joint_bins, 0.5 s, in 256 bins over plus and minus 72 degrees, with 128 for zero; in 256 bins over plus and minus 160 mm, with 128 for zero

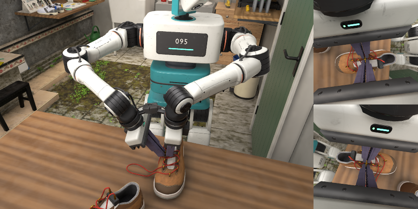R joints 87 28 -93 76 -62 73 -43, 491 -36 92, -21 47 -86, 97 -1 -24, 4. L joints 97 3 -106 58 -62 87 142, 493 -2 99, -24 -7 -97, -97 -1 24, 4. Torso joints 323. Base. Camera 1118 31 695, -83 -11 -54, -14 99 1

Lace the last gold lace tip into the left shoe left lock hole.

128 128 128 128 128 128 128 37 128 128 128 128 128 128 128 0 128 128 128 128
